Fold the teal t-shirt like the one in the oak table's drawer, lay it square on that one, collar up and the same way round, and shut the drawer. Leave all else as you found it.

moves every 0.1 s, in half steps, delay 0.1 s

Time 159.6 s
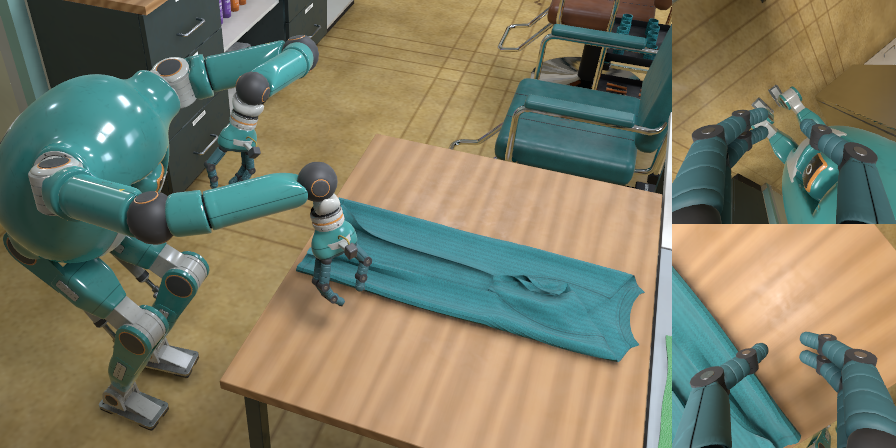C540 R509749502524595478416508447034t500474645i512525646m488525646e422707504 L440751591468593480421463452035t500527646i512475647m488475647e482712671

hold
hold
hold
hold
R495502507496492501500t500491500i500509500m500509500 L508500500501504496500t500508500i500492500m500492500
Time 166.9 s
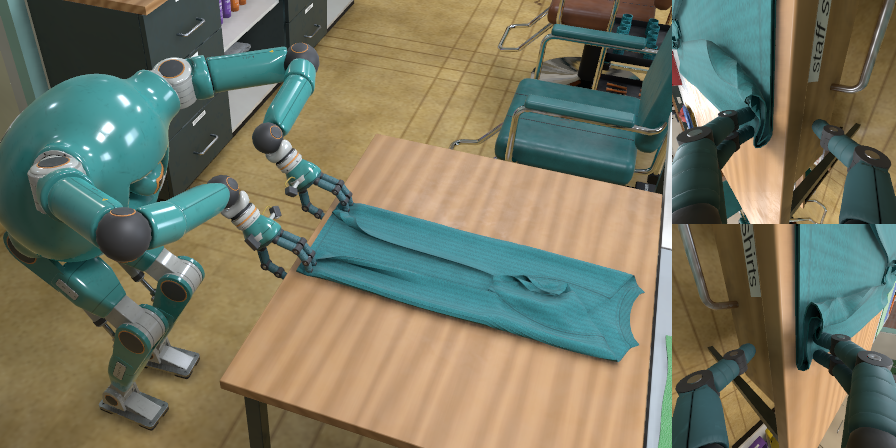C540 R483774541565571474566430474064t500459645i512539646m488541646e412708494 L504774593566571474434571526063t500541646i512461647m488459647e482721679

R500504500 L500504500
Lm500502500
Rm500497500
Lm500503500
Ri500499501m500496500 Lm500503499
R500504500 L500502500
R498504500 L498502500m500503499
R494504501m500496499 L494504501
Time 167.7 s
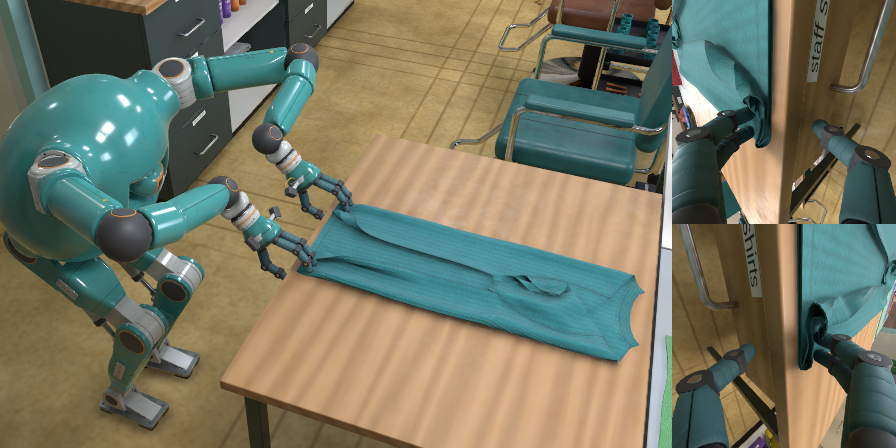C540 R483774541566571474566429475064t500459645i512540647m488541647e412709494 L503774593566571474434571526064t500541646i512460647m488459646e483722679

R493504504m500495499 L492504502m500503500
R491504504 L491502504i500501499
R487504505 L489502505i500502499m500504500
R485504505i500497499 L487502505i500503499
R485504505 L487504505i500503500m500505500
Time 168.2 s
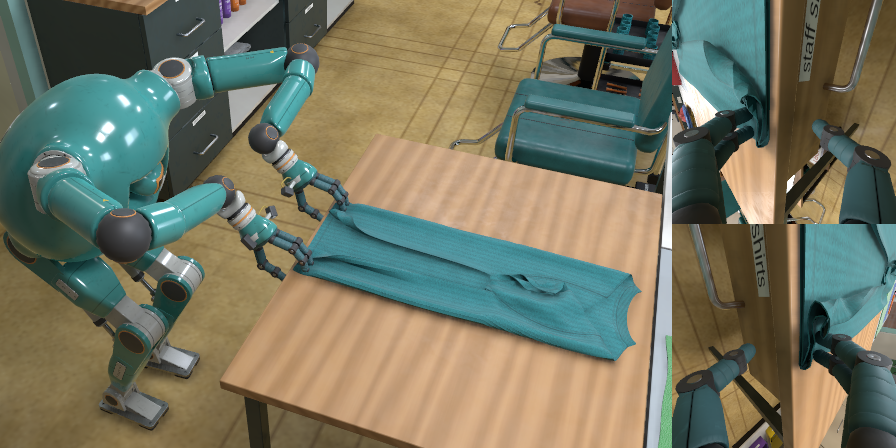C540 R480774542566571474566429475064t500459645i512541647m488541646e412709493 L501774594566571474434571526065t500541646i512459646m488459646e483722680

R486504503i500496499m500495500 L487504505
R486504503m500494500 L487502505i500503500
R485506505 L487502505
R485504505 L487504505i500504500m500506500
R487504505 L487504505
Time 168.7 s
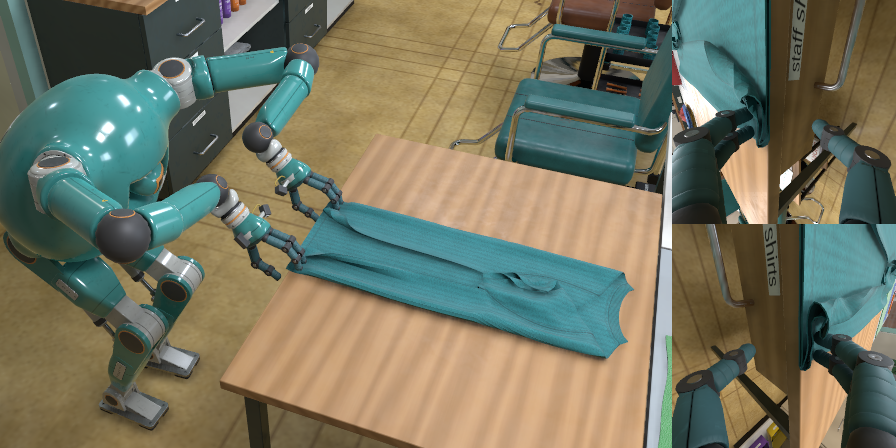C540 R477774544566570474566429475064t500459645i512540646m488541647e411709493 L497774596566570474434571526064t500541646i512459646m488459646e482722680

R487504505 L487504505
R487506505 L489504505
R490504502i500496500m500494499 L491504504m500506501
R492504502m500493499 L493504504i500504501
L494504501
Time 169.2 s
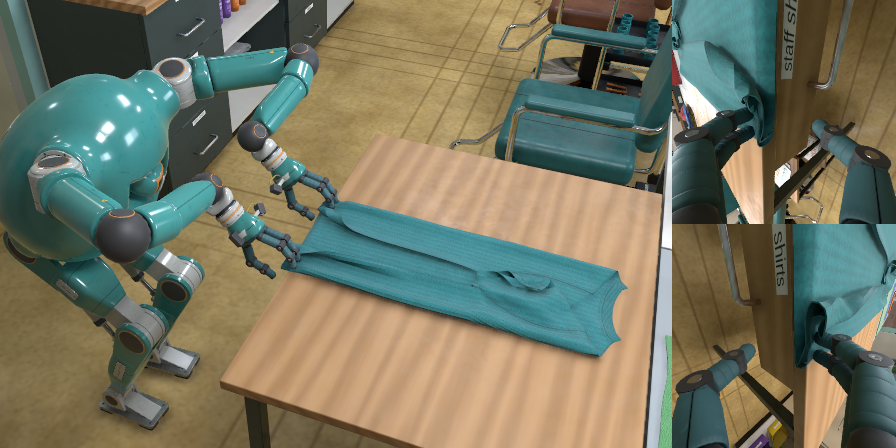C540 R474774545566570474566429475064t500459645i512540646m488540646e411709493 L495774597566570474435571526064t500541646i512460646m488460647e482722680

hold
R498506500m500494500 Lm500506499
Li500505500
Lm500506499
Li500505499m500506499
hold
Ri500497501
L500506502500500502500
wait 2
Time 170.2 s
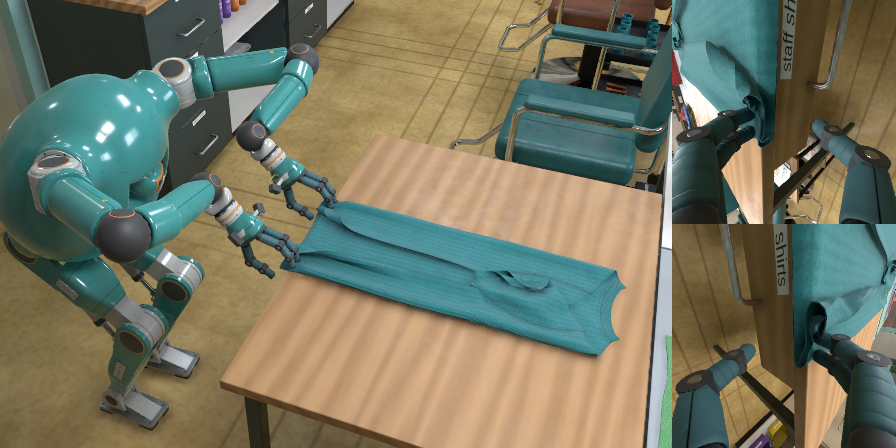C540 R474774545566570474566429475063t500459645i512540647m488540647e411709493 L494774597566570474435571525063t500541646i512461647m488461647e482722680

R502506498i500496500 L502504500
R505504497 L506504499i500503500
R509504496 L510506498
R511506495i500497499 L512506497i500502500m500504500
R511506495m500496500 L512504497m500503500
R511506494i500499499m500497500 L511504495
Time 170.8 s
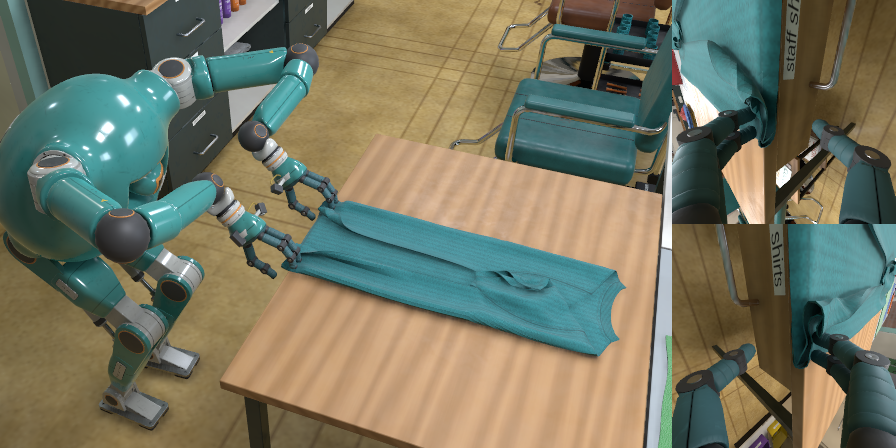C540 R476774544566570474566429475061t500459645i512538646m488537646e411709493 L496774596566570474435571525062t500541646i512462646m488462646e482722680

Li500501500m500502501
Ri500500501m500498500 L506506499m500501501
Ri500501501m500499501 Li500500501
Li500500501m500501500
hold
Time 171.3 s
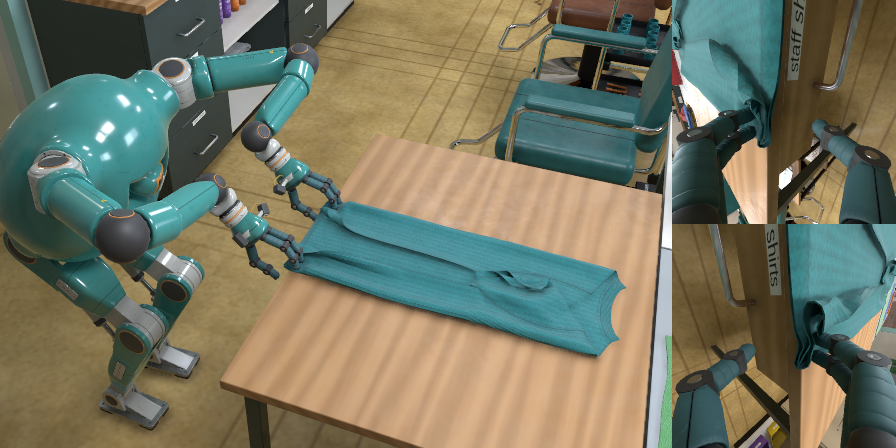C540 R477774544566570474566429475062t500459645i512539647m488539647e411709493 L497774596566570474435571525063t500541646i512461647m488461647e482722680

Rm500499500 Li500501500m500501500
Rt500504500i500495500m500494500 Lt500496500i500505500m500505500
R504504499t500512500i500488500m500488500 L504502499t500488500i500512500m500512500
R505502497t500512500i500488500 L504500499t500488500
R503502497t500512500i500488500m500492500 L504502499t500488500i500512500m500512500
R503504497t500512500i500501500m500502500 L504502499i500502499m500501499
R503504497t500506498i500493498m500493498 L504502499t500492498i500509498m500508498
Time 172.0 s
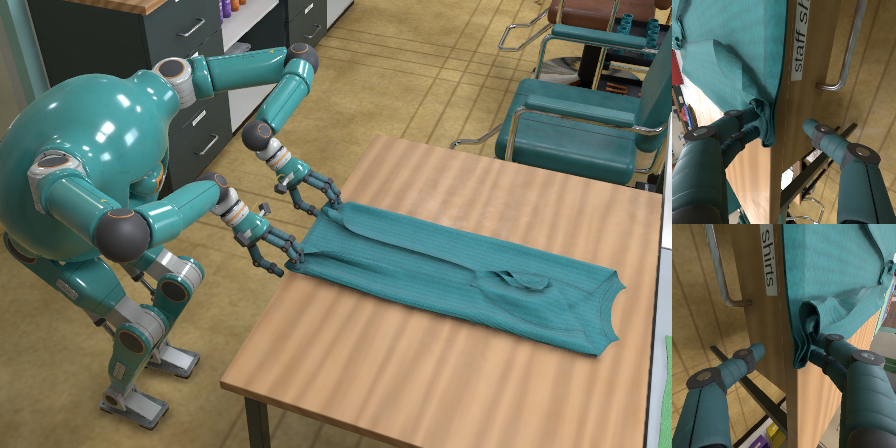C540 R477773543566570474565429475044t500471646i512533647m488533647e411708493 L498773595567570474435571525045t500528646i512467648m488467647e482722680

R505502497t500502500i500498499m500495499 L506502499t500496499i500505499m500505499
R505500497t500503501i500499500m500487500 L506500499t500496500i500512500m500512500
R503500497t500503501m500488500 L506500499i500512500m500511500
R505500497t500501500i500499500m500495500 L506500499t500500501i500508500m500509500
R505500497t500511496i500489498m500490497 L504502499t500488496i500510497m500509497
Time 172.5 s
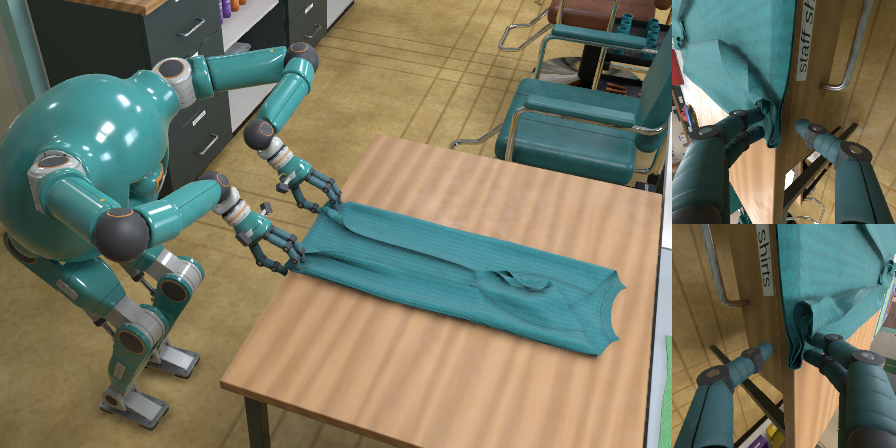C540 R478772543566571474566429475034t500480646i512532646m488529647e411708493 L499772595566570474435571525031t500521645i512473647m488473647e482721680

R505500497t500501500i500497500m500498499 L504502499t500497499i500505499m500503499
R505498497t500498501i500491501 L504502499t500488496i500512497m500511497
R504498499t500502500i500497500m500495500 L504502499t500505502i500503500m500502501
R506498499t500515494i500489497m500487497 L506500499i500499500m500503501
R506498499t500498500i500495500m500496500 Lt500503502i500501500m500500501
